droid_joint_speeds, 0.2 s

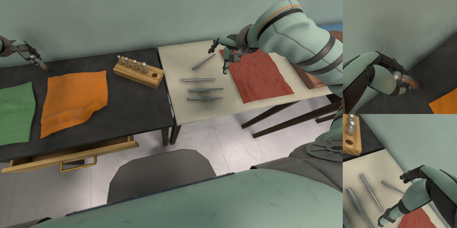R joints 36 73 -16 134 88 -97 78, 451 -259 945, 0 0 -100, 99 17 0, 81, tips 13 -10 103, 18 89 104, 3 90 105. L joints 66 64 -57 62 83 -56 41, 672 429 845, 0 0 -100, -99 -14 0, 15, tips 13 -24 105, 21 -52 105, 5 -52 105. Torso joints 201. Base. Camera 150 -14 1296, 36 -12 -92, -21 -98 4

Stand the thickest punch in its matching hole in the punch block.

[0.00, 0.00, 0.00, 0.00, 0.00, 0.00, 0.00, 0.00, 0.000, 0.000, 0.000, 0.000, 0.000, 0.000, 0.000, 0.000, 0.000, 0.23, 0.23, 0.10, 0.25, 0.26, -0.45, 0.11, 0.99, 0.000, 0.000, 0.000, 0.000, 0.000, 0.000, 0.000, 0.000, 0.000, 0.000, 0.000, 0.000, 0.00]
